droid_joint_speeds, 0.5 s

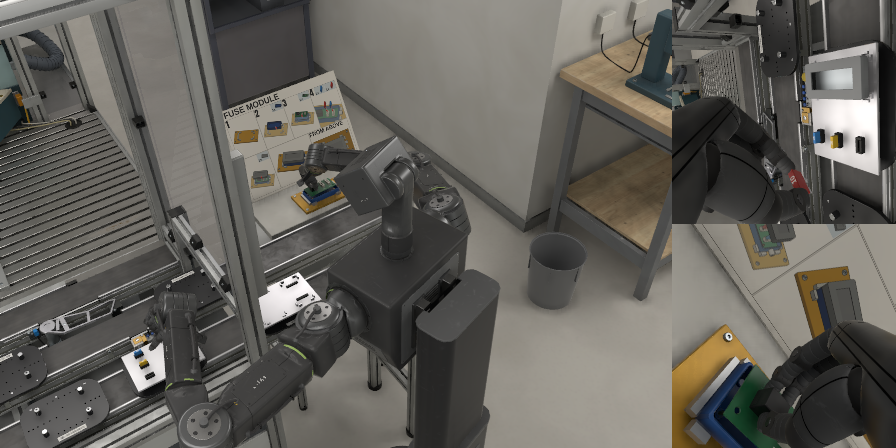R joints 68 42 -73 67 41 -65 40, 668 -359 55, -7 -23 -97, 98 -22 -2, 11, tips 13 26 104, 20 49 105, 5 49 104, -9 36 47, -19 35 43. L joints 80 97 -73 132 70 -63 -23, 426 400 209, 29 56 -78, -67 70 25, 6, tips 13 -27 104, 13 -53 105, 5 -38 52, -9 -36 47, -18 -35 43. Torso joints 860. Base. Camera -582 812 1420, 52 -53 -67, -74 -67 -6

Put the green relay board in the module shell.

[-0.04, -0.05, 0.00, -0.08, -0.05, 0.02, 0.07, 1.00, 0.000, 0.000, 0.000, 0.000, 0.000, 0.000, 0.000, 0.000, 0.000, 0.000, 0.000, 0.000, 0.000, 0.000, 0.000, 0.00, 0.00, 0.00, 0.00, 0.00, 0.00, 0.00, 1.00, 0.000, 0.000, 0.000, 0.000, 0.000, 0.000, 0.000, 0.000, 0.000, 0.000, 0.000, 0.000, 0.000, 0.000, 0.000, 0.000, 0.000, 0.000, 0.000]
